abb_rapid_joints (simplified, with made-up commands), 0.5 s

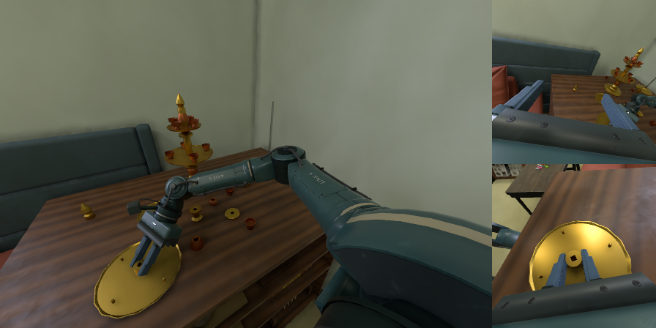R joints 85 33 -100 89 -49 53 -71, 451 -3 22, -22 69 -69, 95 30 0, 27. L joints 25 119 -13 123 -50 14 -10, 468 313 338, 86 -42 -29, -44 -90 0, 110. Torso joints 265. Base. Head -39 29. Camera 99 -57 441, 68 -55 -48, -63 -78 0
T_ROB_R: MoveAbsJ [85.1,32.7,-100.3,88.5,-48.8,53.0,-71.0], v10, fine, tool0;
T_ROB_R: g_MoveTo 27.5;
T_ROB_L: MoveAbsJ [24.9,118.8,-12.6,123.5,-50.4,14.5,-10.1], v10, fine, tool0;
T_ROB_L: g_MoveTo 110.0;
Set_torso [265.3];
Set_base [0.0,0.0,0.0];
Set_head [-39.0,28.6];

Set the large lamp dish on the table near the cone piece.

T_ROB_R: MoveAbsJ [85.2,32.8,-100.2,88.8,-49.0,52.9,-70.8], v10, fine, tool0;
T_ROB_R: g_MoveTo 42.5;
T_ROB_L: MoveAbsJ [25.1,118.8,-12.7,123.5,-50.4,14.5,-10.1], v10, fine, tool0;
Set_head [-39.2,28.6];
